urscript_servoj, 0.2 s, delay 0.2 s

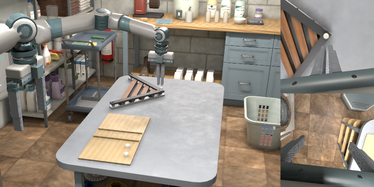R joints 120 70 -92 110 -71 110 -137, 477 -438 324, 0 0 -100, 0 100 0, 128. L joints 99 54 -110 67 100 -80 -77, 681 537 90, 0 0 -100, 100 2 0, 8. Torso joints 736. Base. Camera 1020 -1347 815, -21 90 -38, 97 23 1
servoj([2.0925, 1.2233, -1.6137, 1.9257, -1.2372, 1.9212, -2.3826]) # right
rq_move(0) # right
servoj([1.7284, 0.9486, -1.9246, 1.1760, 1.7428, -1.3934, -1.3498]) # left
rq_move(239) # left
set_torso([0.736])
set_base([0.000, 0.000, 0.0000])

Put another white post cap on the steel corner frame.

servoj([2.0908, 1.2238, -1.6147, 1.9262, -1.2385, 1.9187, -2.3833]) # right
servoj([1.7527, 0.8755, -1.9249, 1.4092, 1.7196, -1.3729, -1.0489]) # left
rq_move(229) # left
set_base([0.000, 0.000, 0.0002])
